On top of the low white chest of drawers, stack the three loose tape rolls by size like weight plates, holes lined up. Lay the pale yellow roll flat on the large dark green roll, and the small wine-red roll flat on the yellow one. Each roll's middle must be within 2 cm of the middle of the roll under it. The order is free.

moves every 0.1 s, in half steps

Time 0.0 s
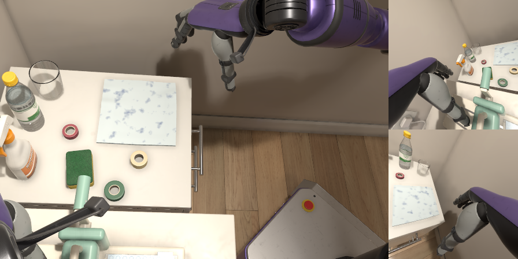C561 R529703416500600500429500571168t526482716i537682718m507683719r478684713l451681680e664672424 L438671292500600500571500429168t526518716i537318718m507317719r478316713l451319680e511659174

R503498499 L503498499
Ri499500500m500497500
Ri496500500m500466497r500482502l500496502
Ri493500499m501423474r501428488l503461511
Ri492500499m503408433r503398448l510407492
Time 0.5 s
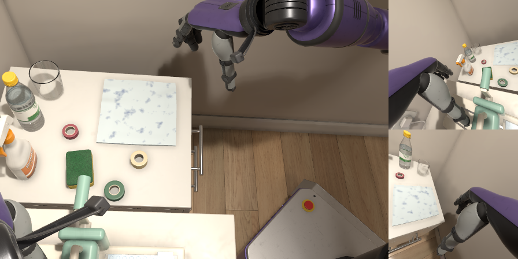C561 R530703416501600500429501571142t526482716i531682718m507618702r478627707l453651690e664672424 L438671292500600500571500429168t526518716i537318718m507317719r478316713l451319680e511658174

Ri494501499m503437427r504418408l513397443
Rm503476451r504464428l508439421
Ri499500500m501495482r501494468l502486441
Rm501499490l500501479
Rm500500492r500500496l501500496
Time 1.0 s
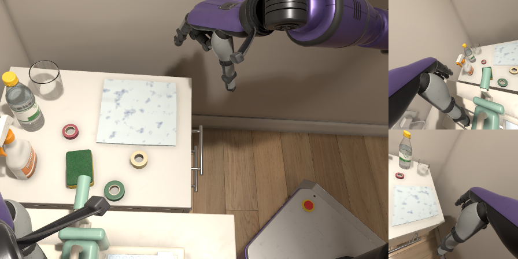C561 R529703416501600500429501571122t526481716i527683717m511576633r482569623l463567609e664672424 L438671292500600500571500429168t526518716i537318718m507317719r478316713l451319680e511658174

R500498496t500505501i500487502r500502492l501501495
R494496489499496502500t500512501i500481502
R485492474497490501500t500512501i500484501
R472488456496480500500t500513500i500488500
R460484440495474502500t500513500i500488500
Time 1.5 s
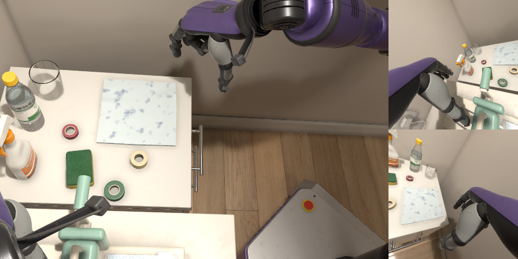C561 R525702409501600497422502563092t527499718i527659719m511576630r482570615l463568604e662671423 L438671292500600500571500429168t526518716i537318718m507317719r478316713l451319680e511658174

R451480428494470504500t500513500i500487500
R449478423491468505500t500513500i500488500e466484488
R448478421491466507500t500512500i500488500e466482488
R446480422491466507500t500511500i500488500e467484485
R446478422490466509500t500511500i500488500e464484481
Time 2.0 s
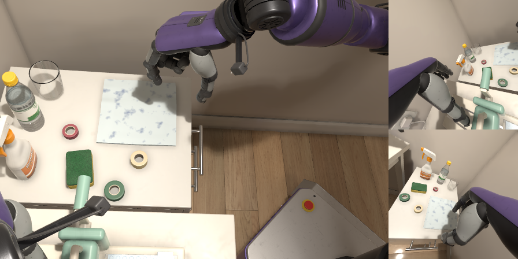C561 R510698389502600491406505535062t527518718i527638719m511576630r482570615l463568604e651666420 L438671292500600500571500429168t526518716i537318718m507317719r478316713l451319680e511658174

R446480422490468509500t500511500i500488500e463484479
R446478422490468509500t500510500i500495500e463474485
R446478420490468509500t500510500i500495500e461450510
R449478423489470511500t500499500i500499500e461426532
R453480431490472509500t500505500i500490499m500500498r500500498l500501498e463422532
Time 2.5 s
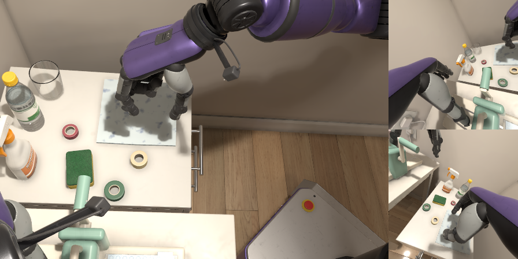C561 R496694367504599485400504504046t527529718i527629719m511576630r482570615l463568604e639653420 L438671292500600500571500429168t526518716i537318718m507317719r478316713l451319680e511658174

R460480445490478509500i500499500m500500501r500500501l500501500e468436519
R471484456490484509500i499501500m500500501r500500501l500500501e478456511
R482490471490490509500t500503500e491476507
R490492483493496508500e497490503
hold
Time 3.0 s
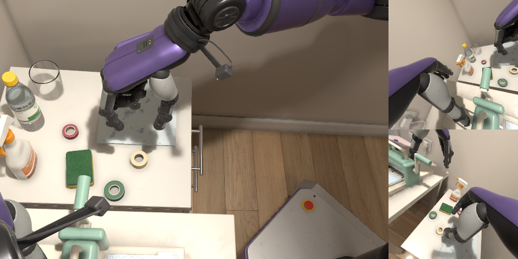C561 R489691358503598480400501491039t527536718i526628719m511576630r483570616l462568604e632639423 L438671292500600500571500429168t526518716i537318718m507317719r478316713l451319680e511658174

L502498496
R504500500499500502500
hold
hold
hold
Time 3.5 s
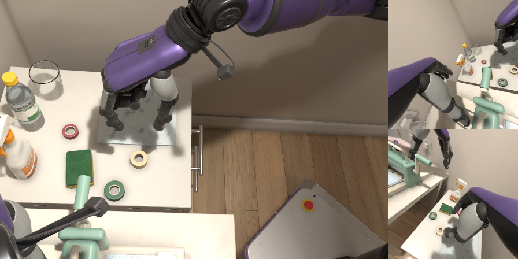C561 R489691358502598480400500491039t527536718i526628719m511576630r483570616l462568604e632639423 L438671292500600500571500429168t526518716i537318718m507317719r478316713l451319680e511658174

hold
R503496499
hold
R503496499
hold
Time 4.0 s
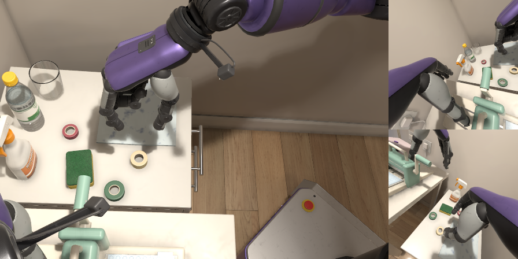C561 R489691358502598480400500491039t527536718i526628719m511576630r483570616l462568604e632639423 L438671292500600500571500429168t526518716i537318718m507317719r478316713l451319680e511658174

hold
hold
R503502497e496516488 L503496499
R503510497e497532481
R503520497e496542477 Le481510520
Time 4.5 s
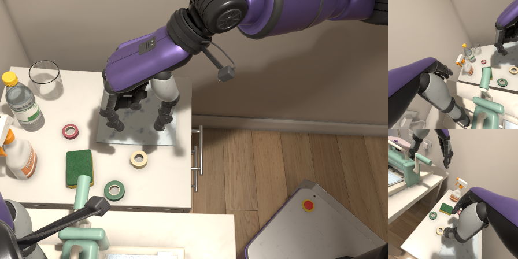C561 R489692358502598480400500491039t527536718i526628719m511576630r483570616l462568604e633643422 L438671292500600500571500429168t526518716i537318718m507317719r478316713l451319680e510659174

R501522498e494546478 Le478512521
R502526496e493550480 Le474516522
R502532496500500500500e492554482 Le472518521
R503536499e492558482 L501496498e471520523
R503538499e492558482 Le469520524
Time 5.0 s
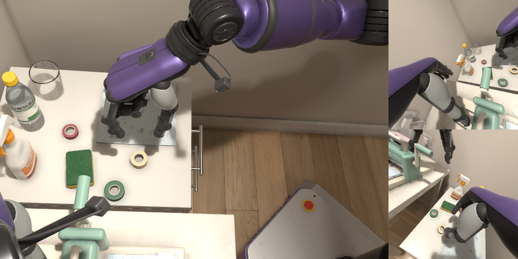C561 R489701358502598479400500491039t527536718i526628719m511576630r483570616l462568604e633657419 L438671292500600500571500429168t526518716i537318718m507317719r478316713l451319680e506663175

R503540499e492558484 Le469520524
R501542498e492558484 Le469520522
R501542498e492558484 Le469520522
R501538498e492556484 Le469520522
R503536499e491554485 Le471522525
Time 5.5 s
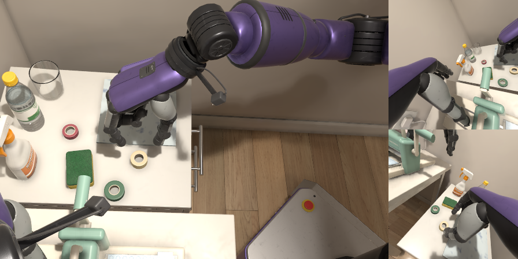C561 R489713358502598479400500491039t527536718i526628719m511576630r483570616l462568604e632673416 L438671292500600500571500429168t526518716i537318718m507317719r478316713l451319680e500669177

R502534496e490552487 Le471522523
R501530498e490548487 L501500498e474518522
R503526499e491540485 Le477514519
R503518499e493530486 Le482510518
R501512498e493522486 L503500499e484508517
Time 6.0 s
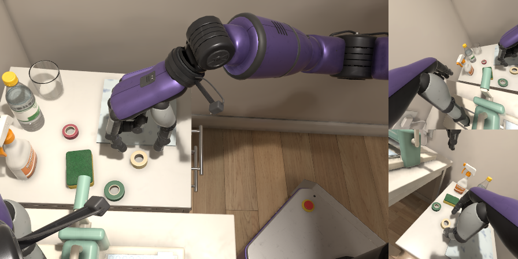C561 R489720358502598479400500491039t527536718i526628719m511576630r483570616l462568604e631686413 L438671292500600500571500429168t526518716i537318718m507317719r478316713l451319680e496673179

R501506498e492516484 Le490506515
R501502498e493510484
hold
hold
hold
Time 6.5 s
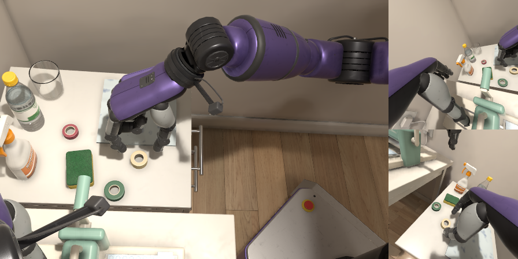C561 R489720358502598479400500491039t527536718i526628719m511576630r483570616l462568604e631689411 L438671292500600500571500429168t526518716i537318718m507317719r478316713l451319680e495673180

hold
R502508496e498496504
R500520494e501492509
R500536494e502492516
R499542491e504490521
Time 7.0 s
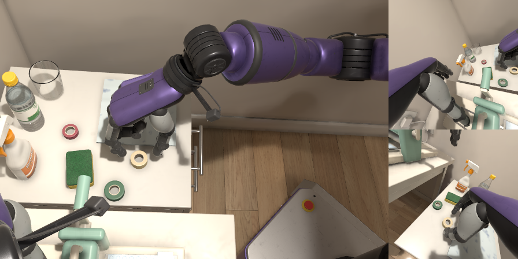C561 R489726357503598480400501491039t527536718i526628719m511576630r483570616l462568604e631687413 L438671292500600500571500429168t526518716i537318718m507317719r478316713l451319680e495674180

R501542492e505488524
R502534494t500508500i500496500e505484524
R502524496t500516500i500489500e503486519
R502516496t500515500i500488500e501488513
R503510499t500507500i500488500e500488511
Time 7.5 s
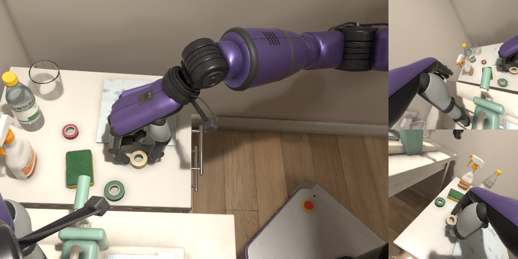C561 R489733356503598480400501491022t527548718i527618720m511576630r483570616l462568604e632683419 L438671292500600500571500429168t526518716i537318718m507317719r478316713l451319680e495674180

Ri500499499e498488510
Rt500508498i501495498m500500497r500501497l501500497
Rt500513496i501491497m500499494r500500495l501501495
Rt500514496i501489497m500499494r500500495l502501495
Ri501489498m500500494r500500495l501501496
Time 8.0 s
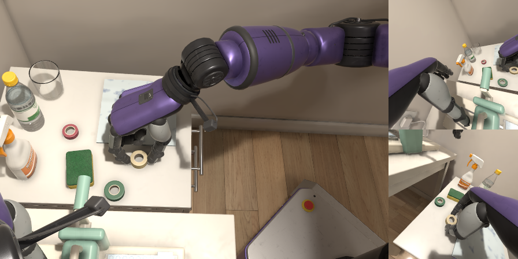C561 R489734356503598479400501491020t527550717i527617719m511575624r483570611l463569599e632681421 L438671292500600500571500429168t526518716i537318718m507317719r478316713l451319680e495674180

R501502498501500503500m500500494r500501495l501501496
R500490500m500500495r500501495l501501496e496484509
R499476497t499513497m500500495r500501495l500501496e488460523
R487450488499494502500m500500495r499501495l500501496e471428525
R475436471500486500500i501488497m500500495r499501495l500501496e452406511
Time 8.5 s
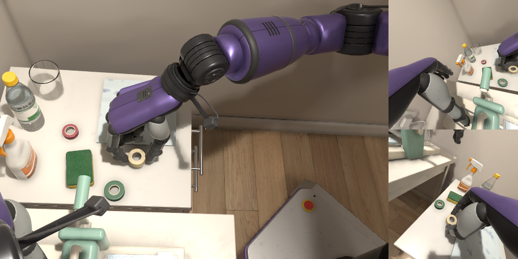C561 R487728354502598480401500489019t526551717i527618719m511575615r483572603l462571592e629673426 L438671292500600500571500429168t526518716i537318718m507317719r478316713l451319680e495674180

R457446448500478500500t501512498m500501496r499501496l500501496e431392483 L502498496
R447470429500474500500t502512498m500502497r500502497l500501497e424398454
R446484431499476502500e432418440
R455484445498482504500m500502498r500503498l500501499e450442443
R471486465498490506500e472476458
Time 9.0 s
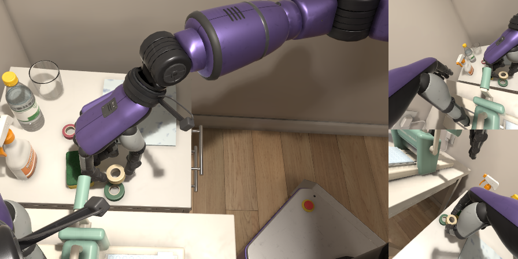C561 R475722339510598481406503467021t526551717i526617719m511578610r483574598l461573589e611647415 L438671292500600500571500429168t526518716i537318718m507317719r478316713l451319680e495674180

R483490478499496508500e488500476
R495494487
R500496496
hold
hold
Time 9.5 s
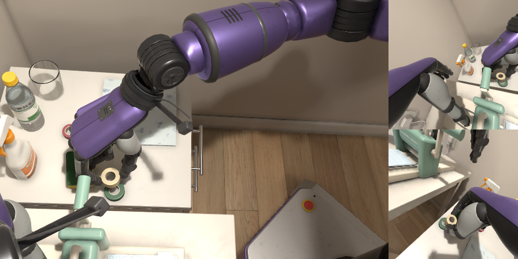C561 R473721337507598481406500466021t526550717i526617719m511579610r483575598l461573589e610645413 L438671292500600500571500429168t526518716i537318718m507317719r478316713l451319680e495673180

R506508491
R509516484498500499500
R510528480
R509532482
R507528488499500502500
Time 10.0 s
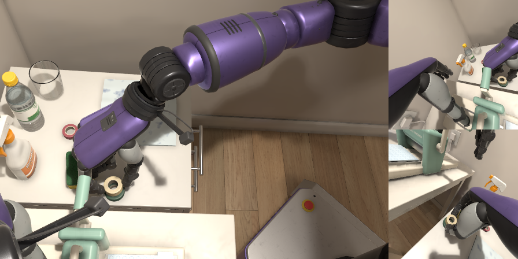C561 R475728333508598480406500466021t526550717i526617719m511579610r483575598l461573589e610649412 L438671292500600500571500429168t526518716i537318718m507317719r478316713l451319680e495673180

R504518495t500509498i501491498
R502508501t500503499i500497499
R503504499t500499500i500501500
Rt500498500i500502500
Rt500497500i500503500
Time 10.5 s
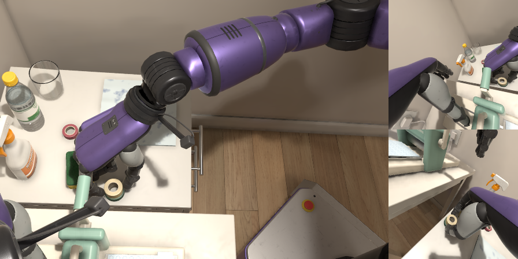C561 R475730333507598480406499466024t526548717i526620719m511579610r483575598l461573589e611651412 L438671292500600500571500429168t526518716i537318718m507317719r478316713l451319680e495673180

Rt500496500i500504500
Rt500489500i500508500m500498509r500500505l501497506
Ri500505500m500499510r500498506l501498505
Rm500499510r500496512l501497510
R503496499t500499500i500499500m500500510r500499507l501499506
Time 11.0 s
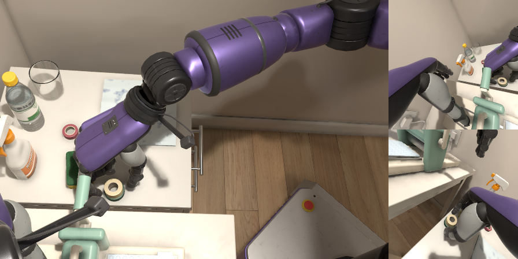C561 R475730333507598480406499466038t526537717i526627719m511577621r483571608l462570597e611651412 L438671292500600500571500429168t526518716i537318718m507317719r478316713l451319680e495673180

R502486501m500499509r499501506l500500505
R501470503r500500504l501500503
R497446507500502500500m499500503l501500503e492476499
R494432515498506499500r500499503l501500502e491454507
R483446530496518500500r500499502l501499502e494450515
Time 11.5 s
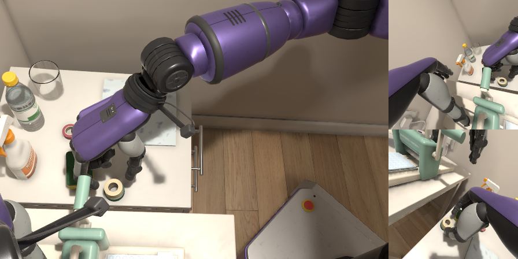C561 R473719336505598479405499470037t526538718i526626719m511576629r483572614l462570602e610645415 L438671292500600500571500429168t526518716i537318718m507317719r478316713l451319680e495674180

R476472544494528500500r500499502e502476512
R473496550493534501500l501499502e504500510
R473504550493534501500e506510507
R475502546492534503500e503514503
R475500546492534503500
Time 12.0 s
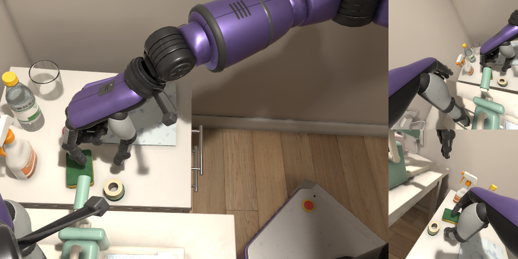C561 R465718348497596471400497501037t526538718i526626719m511576629r483571616l463568605e612639421 L438671292500600500571500429168t526518716i537318718m507317719r478316713l451319680e495674180

R475504546495534502500e504526495
R475506546495534502500
R476506544495532502500
R476504544497532503500
R474502543497534503500
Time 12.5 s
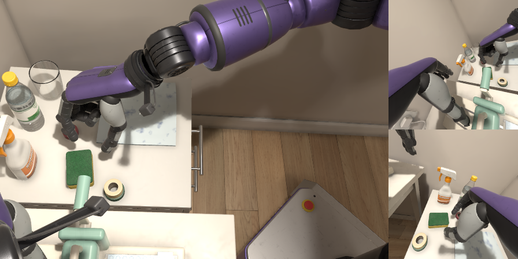C561 R457719361486594468405497532037t526538718i526626719m511576629r483571616l463568605e614643422 L438671292500600500571500429168t526518716i537318718m507317719r478316713l451319680e495674180

R474504543495534502500
R474504543495534502500e489512474
R476506544495534502500e486510471
R476504542497534503500e485510468
R477504540497532503500e483512463
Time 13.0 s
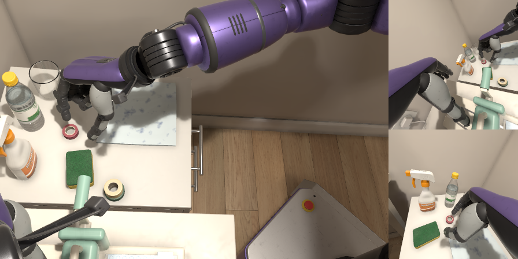C561 R449720373475591468420499559037t526538718i526626719m511576629r483571616l463568605e612644418 L438671292500600500571500429168t526518716i537318718m507317719r478316713l451319680e495673180

R481502531497526503500
R486502524499522502500
R491502516502516501500
R495502507502508501500
R499500502502504501500
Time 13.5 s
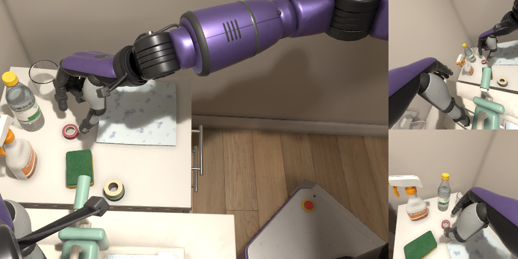C561 R445721379470591470429500570037t526538718i526626719m511576629r483571616l463568605e610644414 L438671292500600500571500429168t526518716i537318718m507317719r478316713l451319680e495673180

hold
hold
hold
R500506496
R495516491
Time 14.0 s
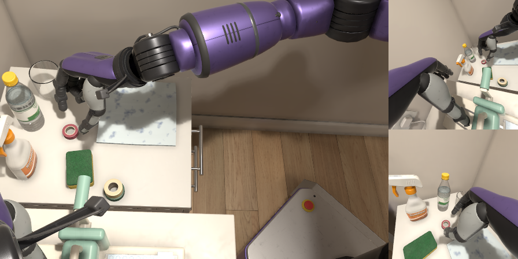C561 R444722379470591470429500571037t526538718i526626719m511576629r483571616l463568605e610645413 L438671292500600500571500429168t526518716i537318718m507317719r478316713l451319680e495673180

R490532487
R486540486
R489540485
R494532489t500507500i500497500
R497522492501502503500t500515500i500489500
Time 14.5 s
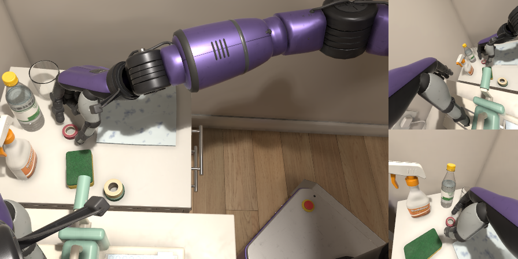C561 R441732376471591470429500570032t526542718i526625719m511576629r483571616l463568605e607649404 L438671292500600500571500429168t526518716i537318718m507317719r478316713l451319680e495673180

R500514496t500514500e491508470
R503508497t500506500i500489500
Rt500504500i500490500
Rt500502499i500499499
Rt499508498i500496498m500500498r500500497l500500497
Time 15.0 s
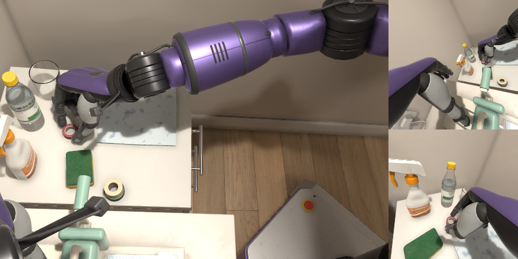C561 R441733375470591470429500571019t527550718i527615719m511576629r483571616l463568604e606649404 L438671292500600500571500429168t526518716i537318718m507317719r478316713l451319680e495674180

Rt500513497i501492497m500499494r500500495l501500495
Rt500514497i501489498m500499494r500500495l501501495
R502500501m500500494r500500495l501501496
R504490502m500500494r500501495l501501496
R507474503t499514497i501489497m500500495r500501495l501501496
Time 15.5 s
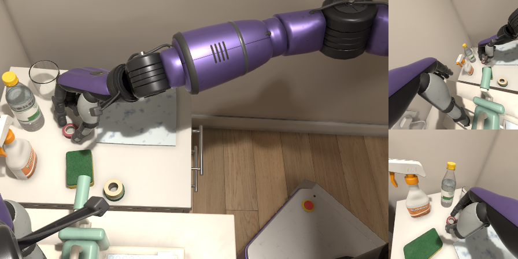C561 R441733376470591470429500571016t526552717i527615719m511576620r483571607l463570597e607649404 L438671292500600500571500429168t526518716i537318718m507317719r478316713l451319680e495674180

R514446502t500513497i501488497m500500495r500501495l500501496
R526426493500500500500t501512497i501489497m500500495r499501495l500501496
R548436468499504497500t502513497i502488497m500500495r499501495l500501496e509482530
R565462440499506497500m500501496r499501496l500501496e509492525
R575482422500506496500i501488497m500502497r500502497l500501497e509506515
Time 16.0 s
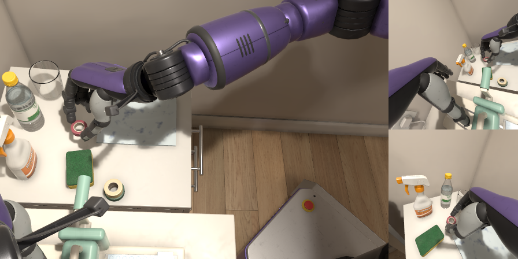C561 R452719368465590473434497575017t526553717i527615719m511577612r483572600l462572590e611645416 L438671292500600500571500429168t526518716i537318718m507317719r478316713l451319680e495674180

R576490419499506493500m500502497l500502498e504512502
R577494417499506493500m500502498r499503498e500510494
R575494416499506493500e497510490
R574494420499504493500e495510487
R570496425499504491500e492510482
